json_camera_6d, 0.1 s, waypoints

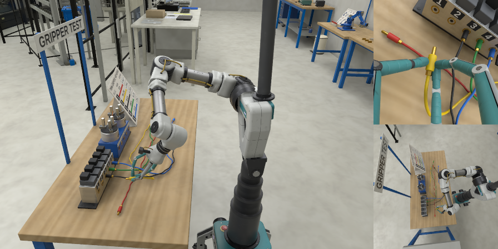R -228 226 1246, -63 63 45, 7 -54 84, 5, tips 0 -19 197, 4 1 198, -3 3 199. Base. Camera 917, 1 -87 -49
{"arm": {"position": [-0.228, 0.226, 1.246], "rotation": [-0.772, -0.563, -0.296, 0.069, -0.536, 0.841], "gripper": 0.005, "thumb": [0.000, -0.019, 0.197], "index": [0.004, 0.001, 0.198], "middle": [-0.003, 0.003, 0.199]}, "base": [0.000, 0.000, 0.000]}

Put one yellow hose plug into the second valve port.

{"arm": {"position": [-0.300, 0.249, 1.276], "rotation": [-0.766, -0.606, -0.212, 0.195, -0.534, 0.822], "gripper": 0.046, "thumb": [0.000, 0.008, 0.187], "index": [-0.033, -0.019, 0.175], "middle": [0.035, -0.020, 0.175]}, "base": [0.000, 0.001, 0.000]}
